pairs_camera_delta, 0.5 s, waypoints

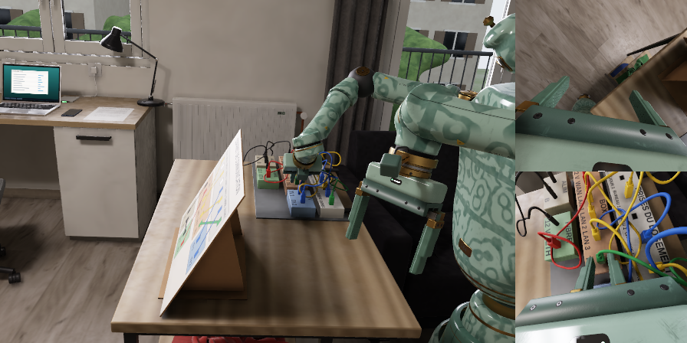R 127 23 1417, -6 46 88, 100 4 5, 24. L 193 117 688, -25 95 19, -62 -31 73, 110. Base. Camera 582, 6 -93 -36

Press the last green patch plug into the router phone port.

R: position x=-23 y=-52 z=-48 rotation rx=-3.2 ry=-0.5 rz=-0.3 | L: position x=+0 y=+0 z=+0 | base forward=+0 left=+0 turn_left=+0.0
